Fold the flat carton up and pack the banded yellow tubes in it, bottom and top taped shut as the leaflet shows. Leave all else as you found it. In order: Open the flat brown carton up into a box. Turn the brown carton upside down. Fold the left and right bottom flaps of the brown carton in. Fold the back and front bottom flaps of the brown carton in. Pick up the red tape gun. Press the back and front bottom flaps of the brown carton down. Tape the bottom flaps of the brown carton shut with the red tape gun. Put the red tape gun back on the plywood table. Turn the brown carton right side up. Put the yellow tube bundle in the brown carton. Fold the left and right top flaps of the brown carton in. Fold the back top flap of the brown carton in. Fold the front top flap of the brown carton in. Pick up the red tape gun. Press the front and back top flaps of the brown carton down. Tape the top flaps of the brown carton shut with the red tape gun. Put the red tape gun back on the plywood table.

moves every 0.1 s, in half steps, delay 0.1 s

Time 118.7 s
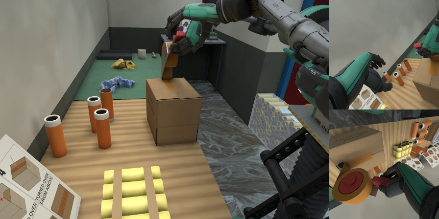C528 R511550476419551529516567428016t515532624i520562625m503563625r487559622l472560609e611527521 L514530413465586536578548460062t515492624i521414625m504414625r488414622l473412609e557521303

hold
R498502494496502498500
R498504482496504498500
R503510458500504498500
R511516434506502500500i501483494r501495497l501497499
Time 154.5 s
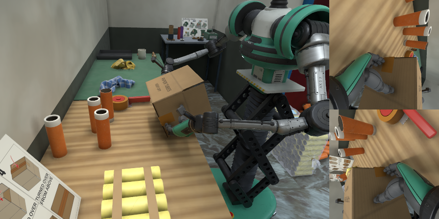C528 R501614516518501402451587492088t515495625i521598626m504599625r487599622l472599605e579575605 L513614447481501598549413510086t515503625i521402626m504402625r488401622l473404606e620582395

R504512492505500458500m501497501 L498512510509502460500
R502512492505498458500t500506501i500496501 L500514510509502460500
R502516492503500460500t500512501i499493501m500496500 L498516512511502460500
R502518492503500460500t500515502i499492501m500494500 L498520512511502462500
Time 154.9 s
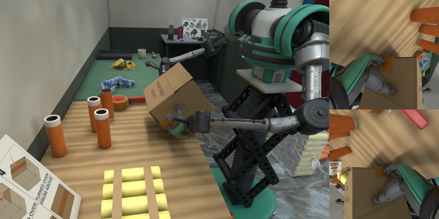C528 R501617516518501402478598497086t515497625i521596626m504600625r487599622l472599605e574574603 L513617448481501598522403505086t515503625i521402626m504402625r488401622l473404606e614580394

R504520490505500460500t500514501 L498518512509502462500
R502518490507500460500t500508501i500499500m500495501 L498518512509502460500
R504520490507500460500t500503500i500502500m500499501 L498518512509502460500
R504522492507500460500t500499499i500504499 L496518512509502462500
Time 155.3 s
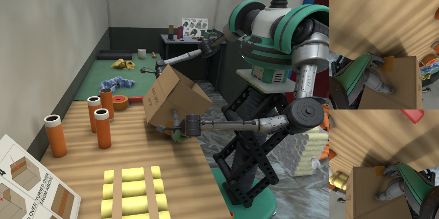C528 R501621516517500401506600501074t515505626i520590627m504596625r487599622l472599605e568574598 L513622448482501598494400500086t515502625i521402626m504400625r488401622l473404606e606580396

R504522490507500460500t500497499i500504499m500501500 L496518510509502462500
R502522490507500462500t500495499i500503499 L498518510509500462500
R502522490507500466500t500495500i500503500 L500522510509500464500
R502526492505500472500t500495500m500502501 L500528510507500472500
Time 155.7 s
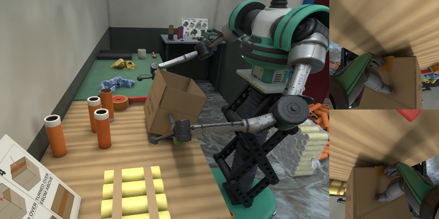C528 R501627516517500402533594506077t515503625i521595626m504595625r487599622l472599605e562575591 L513627448482501598467406495087t515503625i521402626m505400625r488401622l473404606e597580400

R502530492504500478500t500496500 L498532512508500480500i500501500
R502526492502500484500t500497499i500501500m500502501 L498526510506500486500
R502520490500500490500 L498518510504500490500t499499500
R502510490t500498500
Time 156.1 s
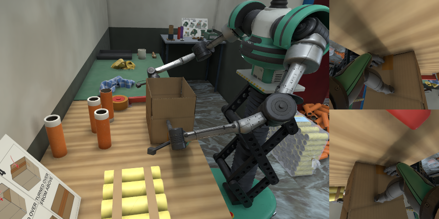C528 R501632517518501402546588509084t515498625i521597626m503596625r487599622l472599605e557576584 L513633448482501598454412493088t515504625i521403626m504399625r488401622l473404606e591580405

Rt500499500
L498500510
hold
Lt501498500
L498498510t501499500i500499500
R500492496 L500490508502500502500
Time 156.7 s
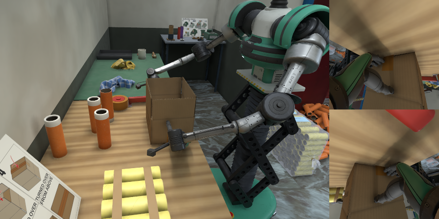C528 R501633516518501402547588510084t515497625i521598626m503593625r487599622l472599605e556576582 L513633448482501598453412493088t514505624i521403626m504400625r488401622l473404606e589580406

R498480502496502506500 L500476504502500506500
R496456510492502518500 L504450496500498518500
R494430516491500532500t500499500 L504428486499498532500t500501500
R494422522489500544500t500498500i500501500m500501500 L506422480495498546500
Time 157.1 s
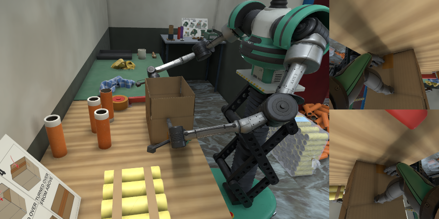C528 R500629517518500402542590508086t515497625i521598626m504598626r487599622l472599605e558575586 L513629448482500598458410493088t515504624i521402626m504401626r488401622l473404606e593580403

R492428520487500554500 L502428478491498556500
R488440518485500564500 L498442478489500566500
R482450516484498574500 L491450476488500572500
R482456516486496576500 L487456476484502574500
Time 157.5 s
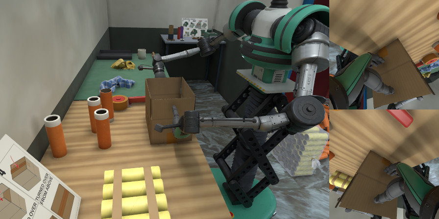C528 R499614521518499402505600500089t515495625i521599626m504598626r487599622l472599605e567572599 L513614444482499598495400498088t515505624i521402626m504402626r488401622l473404606e606578395

R484460514492494574500t500501500i500499500m500498500r500498500l500499500e537490533 L487456476480504572500
R486468514504486572500t500504501m500499500e523486527 L488460478469514565500
R488476512518478570500t500516502i500493501m500496500r500497500l500498501 L487462476459522557500
R490484510527474565500t500502500i500498500m500498500 L483466476451526553500
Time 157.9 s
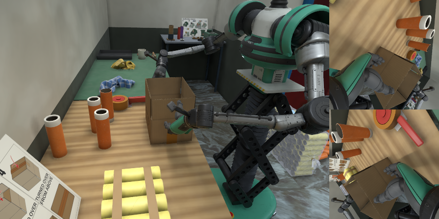C528 R495606524523506403453588494087t515496625i521598626m504597626r487598622l473596607e574570606 L511605439487506599545412512088t515505624i521402626m504402626r488401622l473404606e614577392

R492484508529474565500t500506501i500497501m500497500r500497500l499500500 L483466476447526551500
R494484508531472565500t500492498i500503499r500499500 L488466480445526549500e498468478
R498484508531472565500t500497498i500499499m500497500r500497500l500498501 L490464480445528549500
R498482508531472565500i500500499 L490464480445528547500
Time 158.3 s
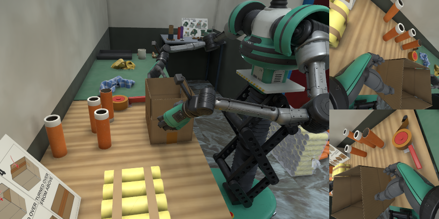C528 R494605527531539413418558497077t515503626i521594626m504594626r487595622l472595607e575566610 L508600434497539592577443527088t515505624i521402626m504402626r488401622l473404606e614572388

R500486506531472565500t500502500i500497500m500497500r500497500l500498501 L490466480445526547500
R498482506529470565500t500505501r500498500 L488466478447524545500
R500478506525466561500t500517501i500491501m500495500r500497500l500498501 L487466474451524539500
R500460504517456556500t500502500i500497500m500498500 L483458460457516523500
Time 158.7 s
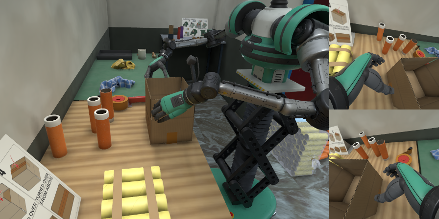C528 R493602529521570432402516486075t515502625i521593626m504591626r487592622l472593608e578562614 L506594429494571571596483524088t515505624i521402626m504402626r488401622l473404606e615567384

R500444500509444548500t500499499i500498500m500498500r500497500l500498501 L479450448462506507500
R498434500505436544500t500497499i500502499m500499499 L475448441466500497500
R498432500503432540500t500511499i500496500m500496499r500497500l500498501 L475448441468498493500
R498430500503432540500t500501500i500498500m500498500 L473446439468498493500
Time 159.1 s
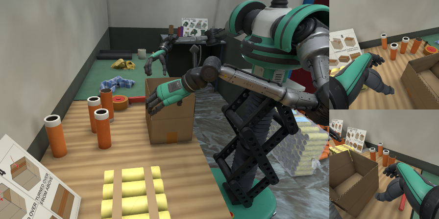C528 R493593530515582445414483451068t515506625i521589626m504588625r487589622l472591609e577560614 L501585418492587548598499519088t515505624i521402626m504402626r488401622l473404606e610561382

R500430500503432540500t500509500i500495500m500496500r500497500l501497500 L475446439466498493500
R500430500503432542500t500496500i500499500m500499501 L475448439466498493500
R500428500503432542500t500498500m500498501r500498500l500499500 L475448441466498493500
R502430500503432540500i500499500m500499500l500499500 L475448441468498495500
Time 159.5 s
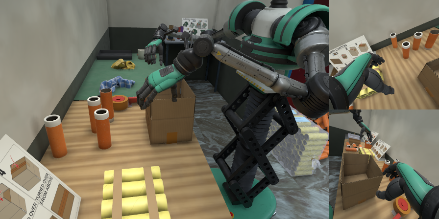C528 R493578530515588455455465418056t515514625i521584626m504584625r487586622l473587609e568563608 L496574404496596526598498521088t515505624i521402626m504402626r488401622l473404606e600556382

R502434500503434538500t500499500r500498500l500498500 L475450443468498495500
R502444500503446532500t500504500i501500500 L479458450472500495500
R500458500503460524500t501512499i500496500m500497500 L485470464480500496500
R500478500502478512500t500502500i500499500m500499500 L494484482490500498500
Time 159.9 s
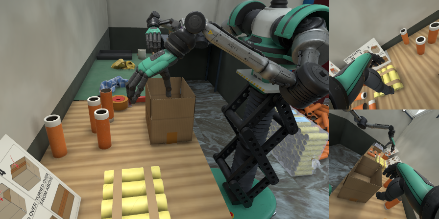C528 R493565531509592461506461408058t515511625i521584626m504583625r487584622l473585609e556560599 L491564392500600505598499522088t515505624i521402626m504402626r488401622l473404606e591550384

Rt500496500
Rm500501500 L500498500
Rm500501500
R500502500 L500500500
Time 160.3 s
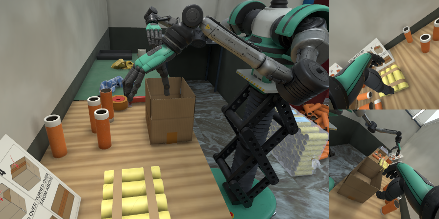C528 R493562531507593463517462409056t515512625i521583626m504582625r487584622l473585609e553558597 L490562389501600500598499522088t515505624i521402626m504402626r488401622l473404606e589548384

R500510500e500518498 L500510500e496516502
R500526500e498544488 L500528500e492540506
R500544500e496566482 L500546500e490562508
R498554498e496572482 L498554500e492566508
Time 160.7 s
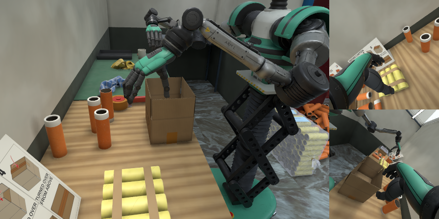C528 R493565531507593463517462409057t515511625i521583626m504583625r487584622l473585609e553562596 L490565389501600500598499522088t515505624i521402626m504402626r488401622l473404606e589552385

R500554498e496568486 L498554500e492564506
R500544500e496560488 L500546500e492558504
R500536500e494554492 L502534500e490550502
R502536500e494554492 L502536502e490552502
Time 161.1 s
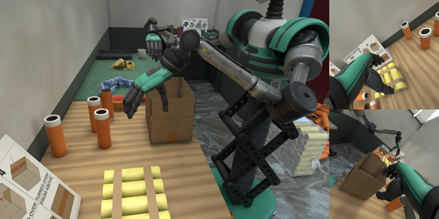C528 R493576531507593463517462409057t515511625i521583626m504583625r487583622l473585609e552576593 L489576389501600500598499522088t515505624i521402626m504402626r488401622l473404606e588566386

R502532500e492554490 L502532502e488554504
R502520500e490546490 L500520500e486546504
Re492524492 Le488524504
R500496500 L502496500
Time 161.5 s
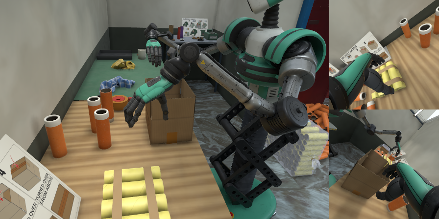C528 R493583531508593463517462409057t515511625i521583626m504583625r487583622l473585609e551587591 L490583389501600500598499522088t515505624i521402626m504402626r488401622l473404606e585576386

hold
hold
hold
R500502500
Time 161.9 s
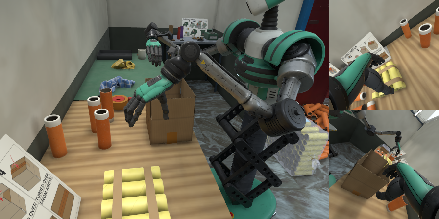C528 R493582531507593463517462409057t515511625i521583626m504583625r487583622l473585609e550587590 L490582389501600500598499522088t515505624i521402626m504402626r488401622l473404606e585577387

Lt500501500i498498500m500513498r500506500l500498499
Lt500504500i496495499m500534486r500531494l501515504
Lt500506499i495494498m501549465r501553473l505545495
Lt500505499i496495498m502539455r502548450l506556469
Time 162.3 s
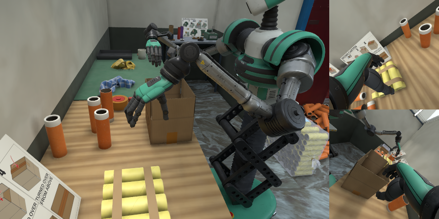C528 R493582531507593463517462409057t515511625i521583626m504583625r487583622l473585609e550587590 L490582389501600500598499522083t515507624i519399625m504418622r488412621l473408608e585577387

Li498497499m502519465r502526456l504537450
Lr501506476l500510462
Lm500501494r501500491l499499483
Lm500500498r500499496l501500496
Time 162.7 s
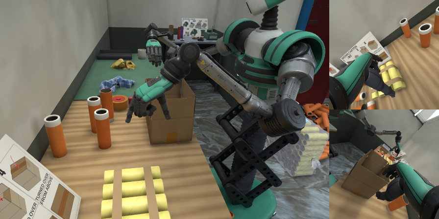C528 R493582531507593463517462409057t515511625i521583626m504583625r487583622l473585609e550587590 L490582389501600500598499522072t514512623i515394624m506456576r490460571l479462565e585577387

L496502492t501496501i500505501r500499497l501500497
L487506476t501494502i500511503m500500499r500500498
L477512455500502502500t501500500i499506501m500500499
L466520433498506502500t500497500i500507500m500500501
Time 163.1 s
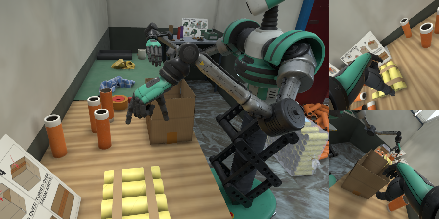C528 R493582531507593463517462409057t515511625i521583626m504583625r487583622l473585609e550587590 L489583387501600500598499522066t515509624i515400625m506456574r490460567l479461560e584577387

L460528419498506502500t500492500i500508499m500500501
L460538417t499487500i500511500
L462546421500502502500t500488500i500512500
L462554427t500488500i500506500
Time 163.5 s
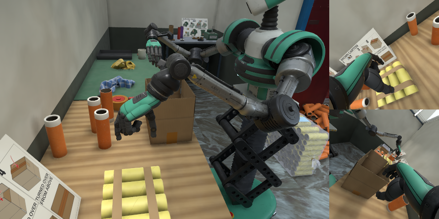C528 R493582531507593463517462409057t515511625i521583626m504583625r487583622l473585609e550587590 L481589372501600500598499519052t515500624i515411625m506456575r490460566l479461560e580574388

L466558433t500488500i500505500
L471560441t500498500i500503500
L477558457t500488499i501516498m500500498r500500498l500499498
L487554476t500501500i500501500m500500499r500500501l500499500
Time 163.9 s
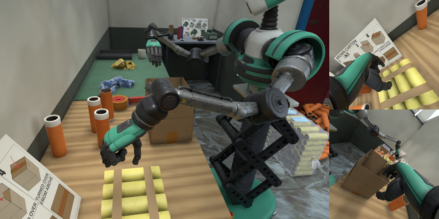C528 R493582531507593463517462409057t515511625i521583626m504583625r487583622l473585609e550587590 L474601358501600501598499518035t515487624i515419625m506456575r490460566l479461560e573570393

L496550492t500497500i500499500r500500501
L500550498i499495501m500500501r500500501l500500501
L500546500
R500500500 L500536500
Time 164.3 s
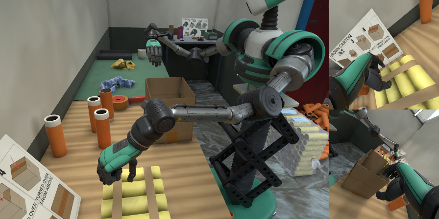C528 R493582531507593463517462409057t515511625i521583626m504583625r487583622l473585609e550587590 L472611355501600500598499518030t515485624i515422625m506457574r490460566l479460560e571571395

L500522500
L500508500
hold
hold
